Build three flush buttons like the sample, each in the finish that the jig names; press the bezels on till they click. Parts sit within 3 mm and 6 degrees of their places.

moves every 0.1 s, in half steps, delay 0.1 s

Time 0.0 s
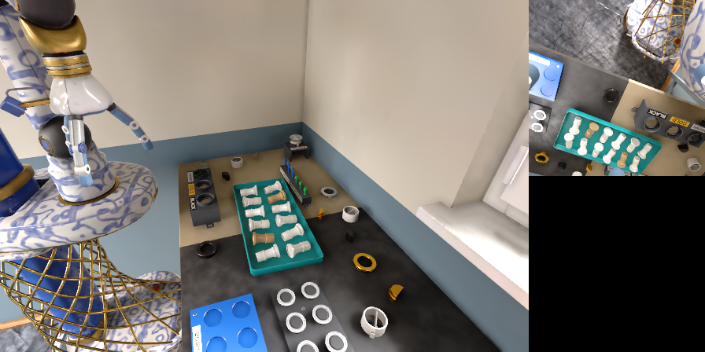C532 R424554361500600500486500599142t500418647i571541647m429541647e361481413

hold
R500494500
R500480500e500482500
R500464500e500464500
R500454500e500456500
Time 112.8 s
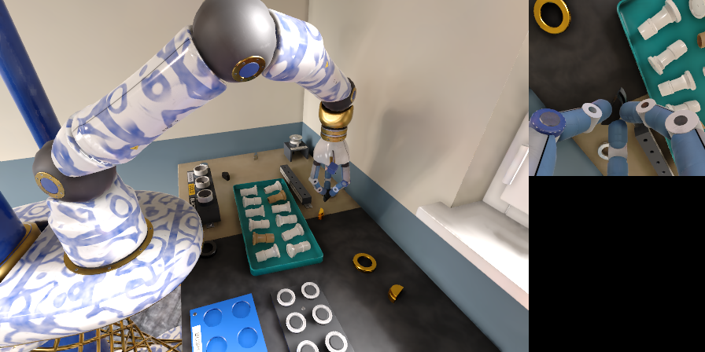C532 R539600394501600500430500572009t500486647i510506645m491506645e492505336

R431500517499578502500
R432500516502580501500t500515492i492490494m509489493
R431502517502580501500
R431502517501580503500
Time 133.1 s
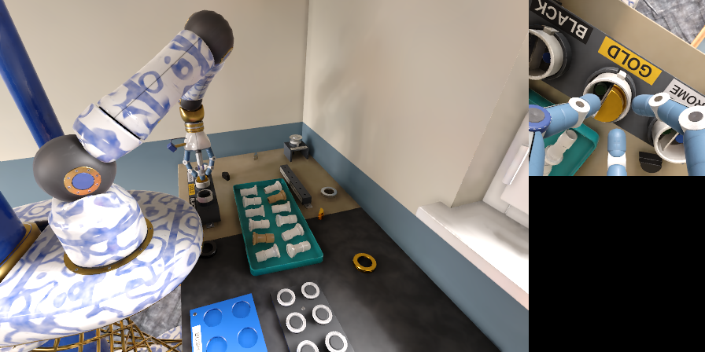C532 R445616445502598482473518595033t500475647i521512646m479512647e474509396

hold
R500482500t500498500i502501500m499501500
R502466501501502498500t500496500i504502500m497502500e500486487
R507460512504516497500
R516462530504532497500i502501500
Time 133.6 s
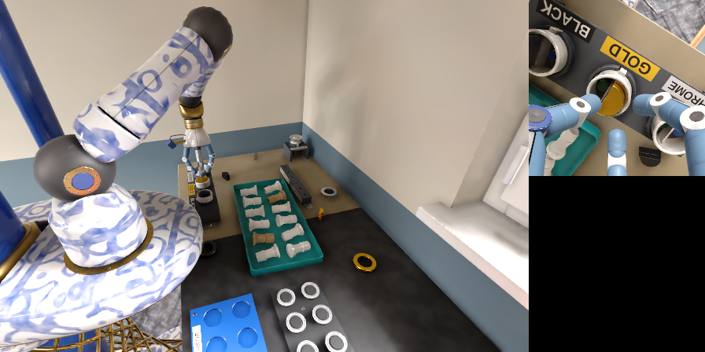C532 R445613446503598482474518595035t500474647i522513646m478513647e474507394

R524472550506550496500
R529486563509562495500
R534494568509568495500
R534500568509568495500e492520525
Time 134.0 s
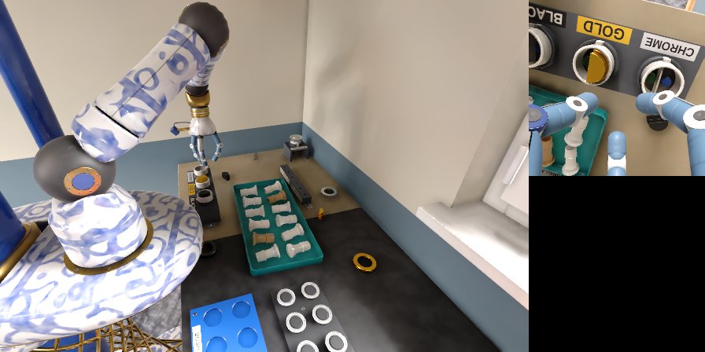C532 R450607455500599486508514599040t500472647i524514647m476514647e472506395

R534508568508570497500e495528529
R534520568508570497500e492536534
R529540559505560498500
R523556545505546498500
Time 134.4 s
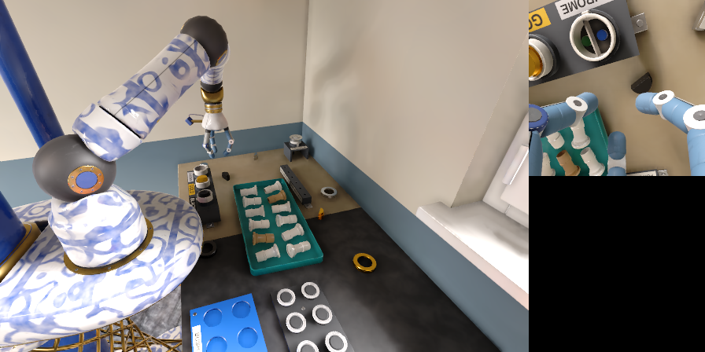C532 R457609471497600492558509581040t500472647i524514647m476514647e470512402

R514558527505528498500
R505554512503512499500
R501536503
R502516501
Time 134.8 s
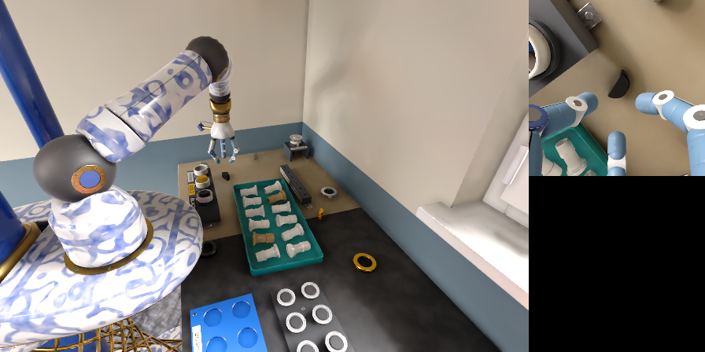C532 R460621477496600494575507565040t500472647i524514647m476514647e469521408

R501504498
hold
hold
hold
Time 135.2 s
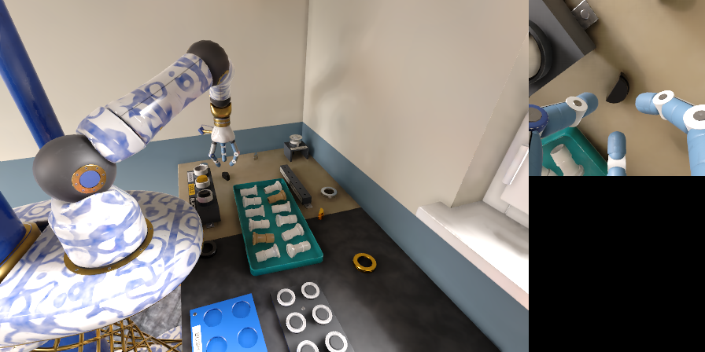C532 R460623477496600495575507566040t500472647i524514647m476514647e469522408

R500514500
R499528502500502500500
R499538502
R500540500
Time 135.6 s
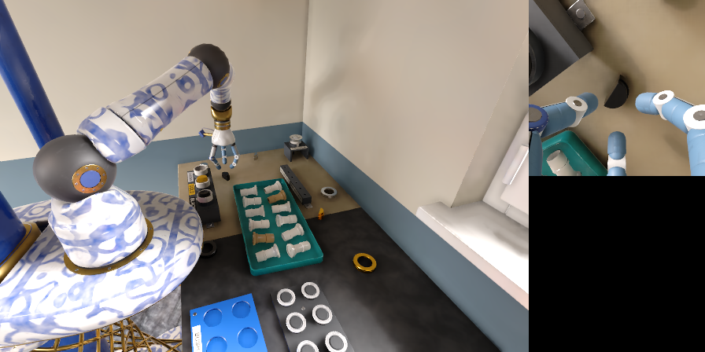C532 R460627478496600494576507565040t500472647i524514647m476514647e469524409

R500536500
R499528502502500501500
R500518500
R501510498
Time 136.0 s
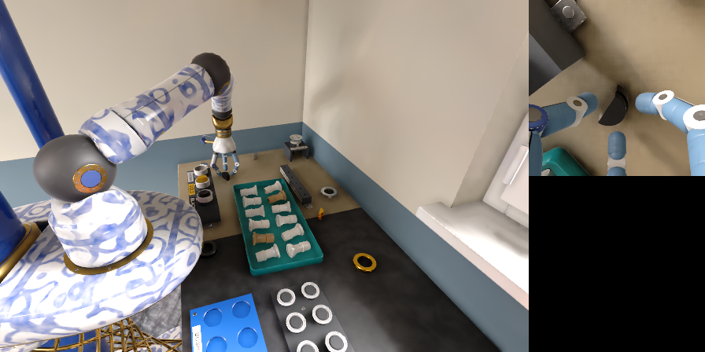C532 R460634478496600495576507565040t500472647i524514647m476514647e469529411

hold
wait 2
Rt500506500i496497500m505497500
hold
Rt500506500i496498500m505497500
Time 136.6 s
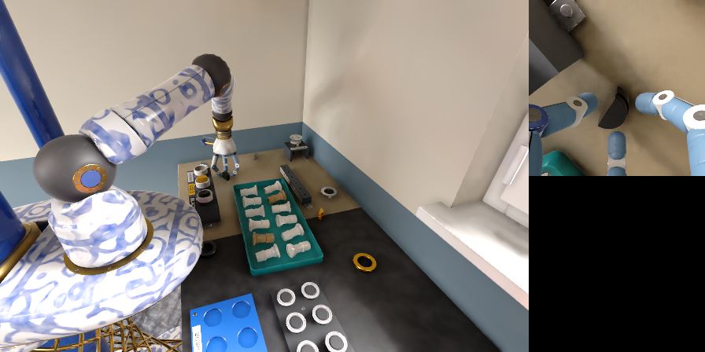C532 R460635478496600495576506565038t500473647i524514647m477513647e469529411

Rt500506500i496498500m505497500
Rt500506500i496498500m505497500
Rt500506500i496498500m505497500
Rt500506499i496497500m505497499
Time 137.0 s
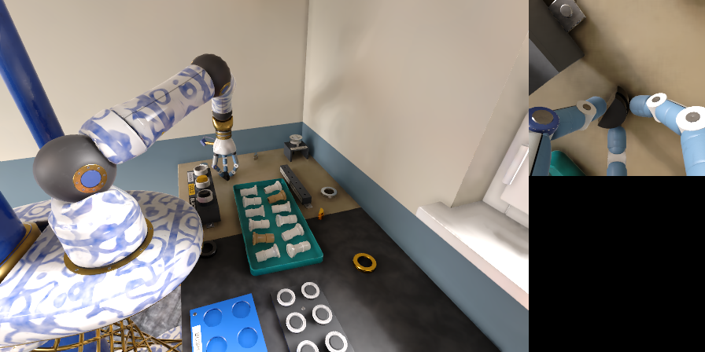C532 R460635478496600495576506565024t500481647i519511647m483510647e469529411

Rt500501499i498499500m501499499
Rt500506497i494496497m507496496
Rt500511495i488493493m513492493
Rt500515493i483490490m517489490
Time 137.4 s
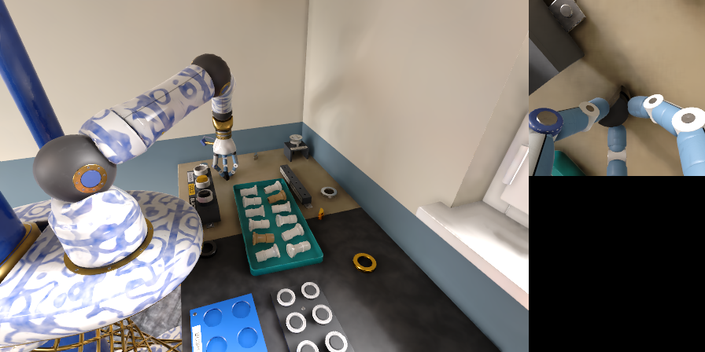C532 R460635478496600495576506565020t500483647i517510647m485509647e469529411

R500500500t500514493i484491491
R500492500
R500474500e505490494
R501450498i485491492
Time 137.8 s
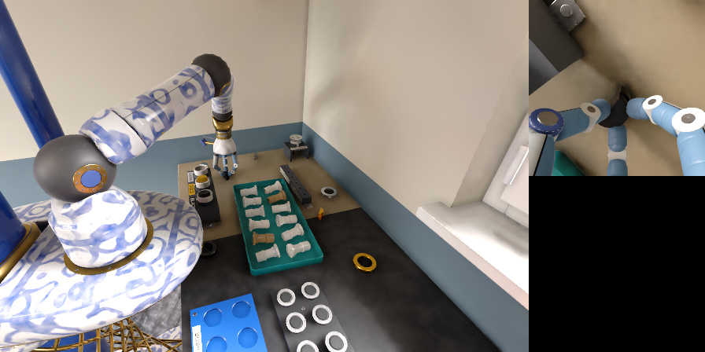C532 R460635478496600495576506565017t500485646i516510646m486509646e469529411

R499426497
R498406490500494500500
R494392475500486500500
R490400448500470500500e509422444
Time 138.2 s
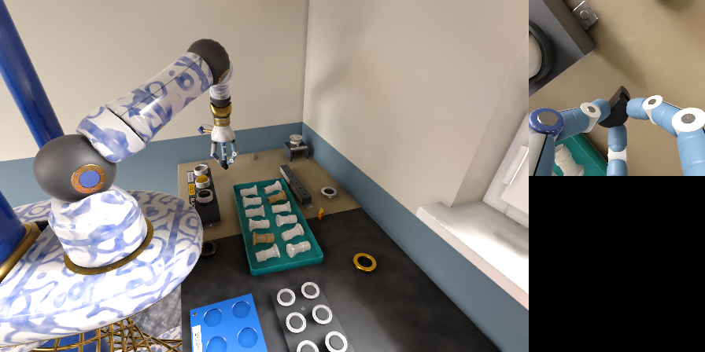C532 R460619477496600496575506566017t500485646i515510646m486509646e470519407

R482424418501450498500e518422427
R481452395501436498500
R479478380500428500500
R478496378500426500500
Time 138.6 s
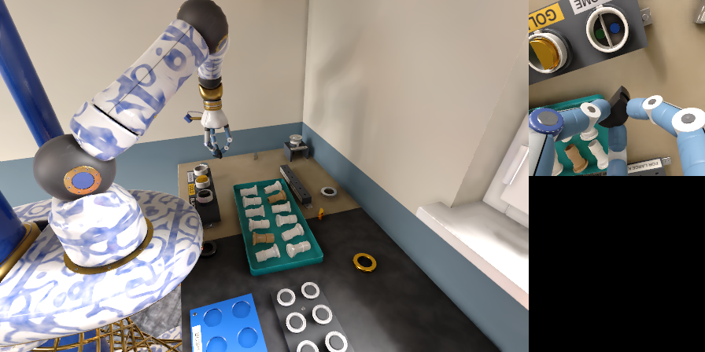C532 R457602461499600497548504587017t500485646i515510646m486509646e472502391

R476504377500424500500e509456418
R476508386498430499500e509468427
R481512399498438499500
R484522423497452501500
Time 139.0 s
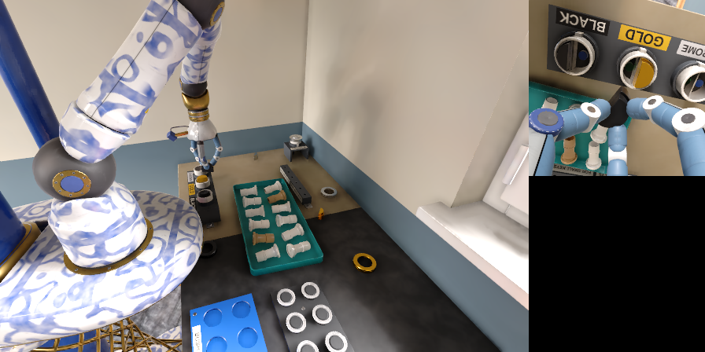C532 R452602435501600498496502600017t500485646i515510646m486509646e474491373

R490530448497468501500
R495528473497482501500
R498518490
R499508497500500500500
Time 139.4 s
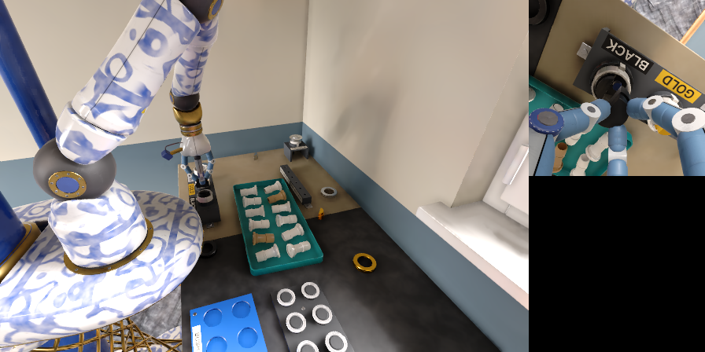C532 R450607423502600498470502595017t500485646i515510646m486509646e475490369

hold
hold
R502504501500494500500i486490492m515488491
R502508501499488502500
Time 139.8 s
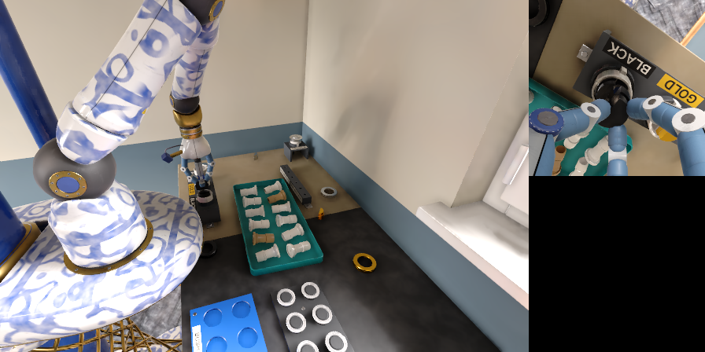C532 R450608423502600498470502595017t500485646i515510646m486509646e475490369

R502508501499488502500
R502510501498492499500
R499512502
R499512502
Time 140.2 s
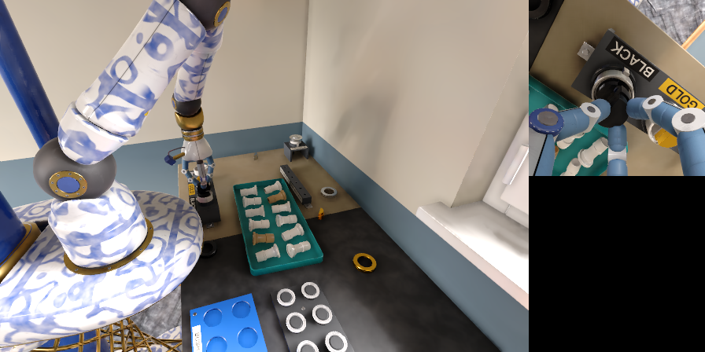C532 R451610423502600497462503593017t500485647i516509646m486509646e476492371

R500510500
R500510500
R499510502
R499508502
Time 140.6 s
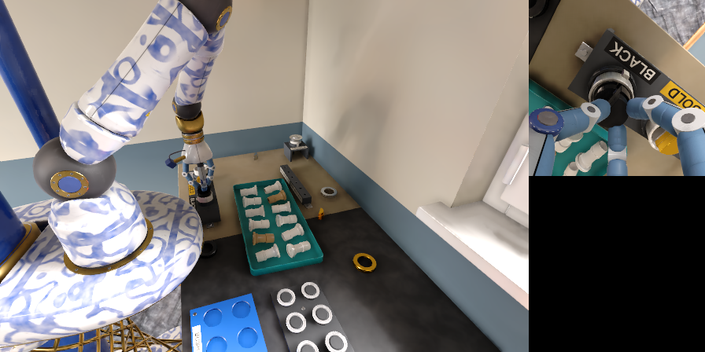C532 R450613423502600497462503593017t500485647i516509646m486509646e477493373

hold
R500502500502500501500
hold
hold
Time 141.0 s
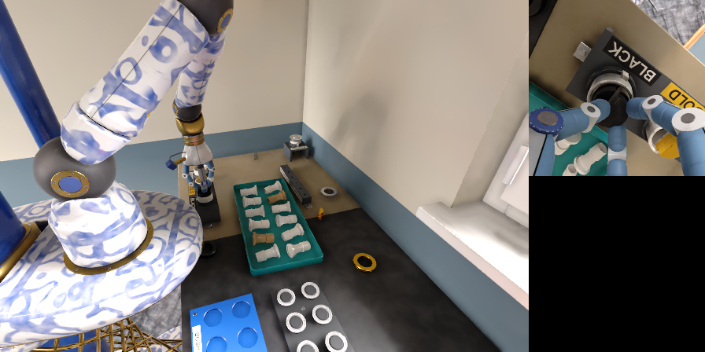C532 R450614423502600497462503593017t500484647i516509646m486508646e477494373

hold
hold
Rt500509496i490494495m510492495
Rt500502499i498498499m502498499
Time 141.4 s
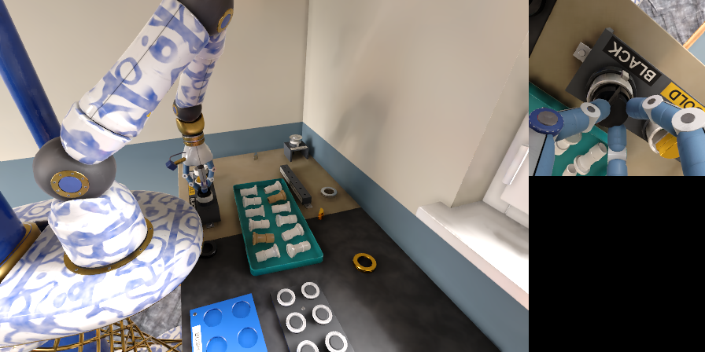C532 R450614423502600498462503593017t500484647i516509646m486508646e477494373

Rt500499500i501500500m499500500
Rt500499500i501501500m499501500
R500500500t500498500i502501500m499501500
Rt500498500m498501500
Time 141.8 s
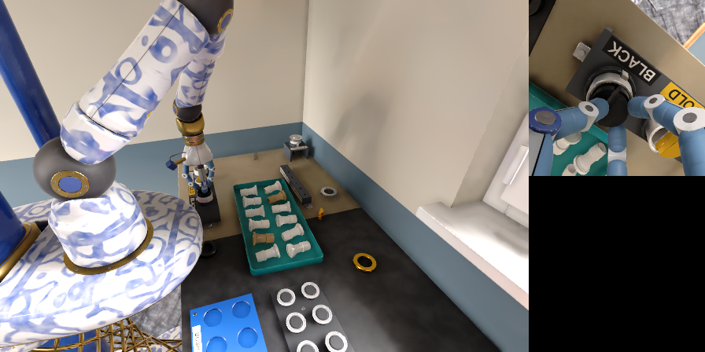C532 R450614423502600498462503593021t500483647i517510646m484510647e477494373

Rt500493500i505503500m495502499
Rt500493499i504502500
Rt500493500i502501500
Rt500498500m498501500
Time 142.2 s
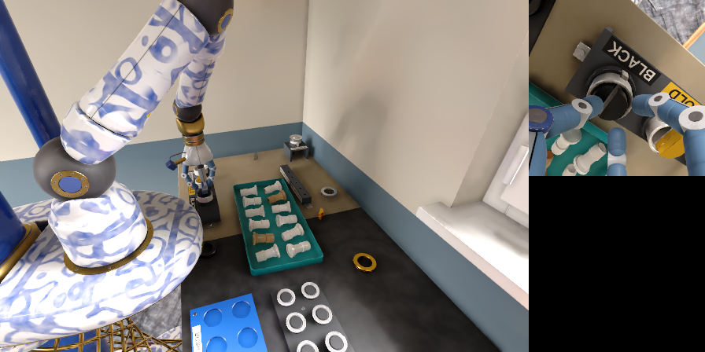C532 R450614423502600498462503593031t500476646i521512646m480511646e477494373

Rt500501500
hold
Rt500501500
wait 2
R498496499507502495500
R497494496515504487500
